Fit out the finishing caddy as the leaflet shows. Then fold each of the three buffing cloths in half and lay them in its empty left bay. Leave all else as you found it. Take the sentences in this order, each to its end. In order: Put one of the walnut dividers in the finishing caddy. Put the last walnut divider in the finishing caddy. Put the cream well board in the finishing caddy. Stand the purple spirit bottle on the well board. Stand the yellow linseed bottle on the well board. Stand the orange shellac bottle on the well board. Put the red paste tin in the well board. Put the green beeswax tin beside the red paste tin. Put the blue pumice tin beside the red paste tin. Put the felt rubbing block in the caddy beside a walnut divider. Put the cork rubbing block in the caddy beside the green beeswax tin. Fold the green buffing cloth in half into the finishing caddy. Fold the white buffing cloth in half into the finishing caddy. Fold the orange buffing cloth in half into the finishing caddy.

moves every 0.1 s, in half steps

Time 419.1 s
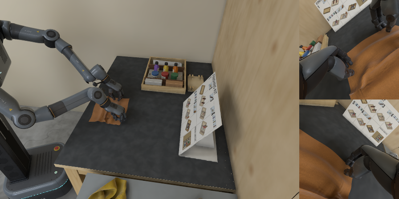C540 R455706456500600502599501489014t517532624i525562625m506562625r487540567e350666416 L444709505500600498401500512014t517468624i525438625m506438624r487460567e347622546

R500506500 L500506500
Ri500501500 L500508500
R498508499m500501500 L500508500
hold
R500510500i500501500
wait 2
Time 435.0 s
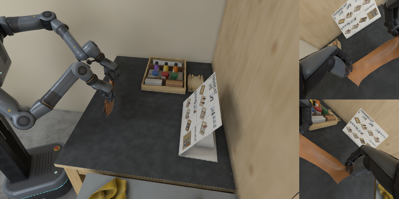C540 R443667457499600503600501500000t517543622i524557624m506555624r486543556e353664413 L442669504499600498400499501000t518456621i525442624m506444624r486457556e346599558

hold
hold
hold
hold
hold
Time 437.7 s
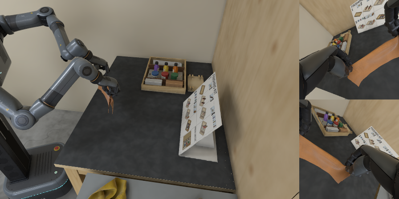C540 R450656452499600504592499538000t517543622i524557624m506555624r486543556e360656407 L430658495501600497407500463000t518456621i525442624m506443624r486457556e347592555

R507484494500484500500 L483484484500482500500
R509482495500482500500 L483484484500482500500
R508482497500482500500 L482484481500484500500m500512494
R508484497500484500500 L484484482500484500500e504486480
R508484497500484500500 L483484484500482500500
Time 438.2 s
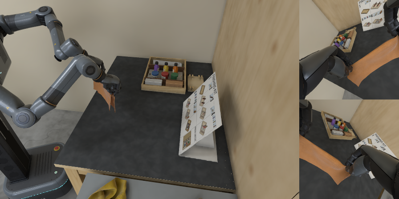C540 R452652451498600503585500553000t517543622i524557624m506555624r486543556e364652406 L426654491502600497414500448000t518456621i525442624m506443624r486457556e348589550

R508484497502482501500 L484482482502482501500
R507482499503482499500 L484484482502482501500
R505484498501482498500 L484484482500482500500
R505484498500484500500 L485486480500484500500
R507486499500484500500 L485486480500484500500
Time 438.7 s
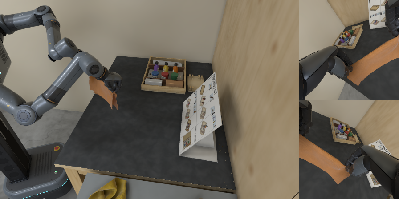C540 R454647450498600503574499567000t517543622i524557624m506555624r486543556e368647406 L421649485502600498425500433000t518456621i525442624m506443624r486457556e350587544

R507488499500482500500 L485488480500482500500
R504490500500482500500 L485490480500482500500
R504492500500484500500 L487492481502484501500
R504494500500486500500 L488494482502486501500
R504494500500488500500 L489494484500488500500
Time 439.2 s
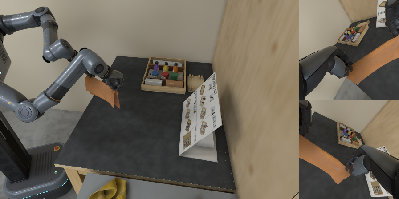C540 R455645450497600503563500578000t517543622i524557624m506555624r486543556e371643406 L418647480503600499437501423000t518456621i525442624m506443624r486457556e351587537

R504496502500488500500 L490496487499488502500
R502496501500490500500 L491496490500490500500
R503498499500492500500 L493498490500492500500
R503496499 L494498493500494500500
R500498500500496500500 L495498496500496500500
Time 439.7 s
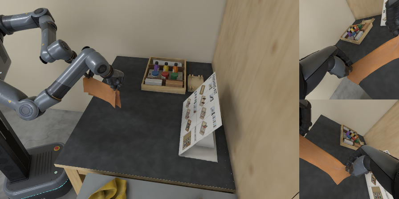C540 R456644450497600503556500583000t517543622i524557624m506555624r486543556e372641407 L416646477503600498444500417000t518456621i525442624m506443624r486457556e351587533

R500498500
hold
L500500500
hold
hold
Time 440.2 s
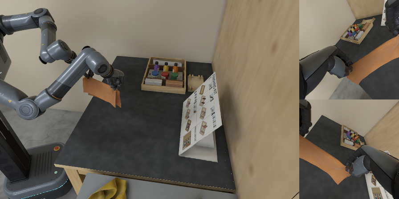C540 R456644450497600502555500584000t517543622i524557624m506555624r486543556e373640407 L416646476503600498444500417000t518456621i525442624m506443624r486457556e351587532

hold
hold
B503500501
B509500504
R502502501 B516500508
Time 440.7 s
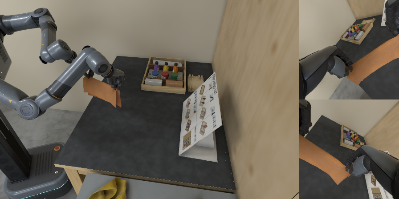C540 R456644450497600502555499584000t517543622i524557624m506555624r486543556e374641407 L416646477503600499444500417000t518456621i525442624m506443624r486457556e353587533

B524500513
B531501517
B537501520
B543501521
R501500503 L498500504 B549501522
